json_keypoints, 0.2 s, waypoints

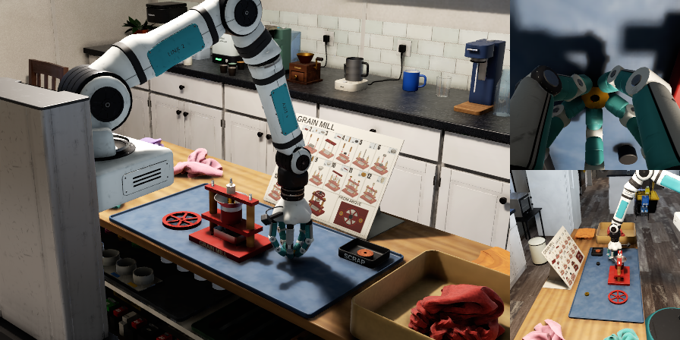R 539 -139 36, 0 0 -100, 86 51 0, 20, tips 0 -18 146, 18 -7 146, 11 14 146, -11 14 146, -17 -5 146. Base. Camera -710 -1021 804, 73 59 -34, 63 -78 0
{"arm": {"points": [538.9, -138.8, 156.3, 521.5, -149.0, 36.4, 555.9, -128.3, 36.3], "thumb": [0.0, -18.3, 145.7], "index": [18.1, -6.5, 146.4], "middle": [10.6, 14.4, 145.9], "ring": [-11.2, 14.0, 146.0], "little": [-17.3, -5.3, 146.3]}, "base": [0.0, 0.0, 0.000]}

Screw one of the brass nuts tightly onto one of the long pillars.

{"arm": {"points": [539.6, -138.8, 170.9, 528.7, -145.1, 50.9, 551.0, -132.1, 50.9], "thumb": [0.0, -3.5, 137.4], "index": [-5.6, 1.5, 131.8], "middle": [-2.9, -4.2, 131.5], "ring": [3.5, -4.8, 131.3], "little": [6.4, 1.7, 131.5]}, "base": [0.4, -0.4, 0.000]}
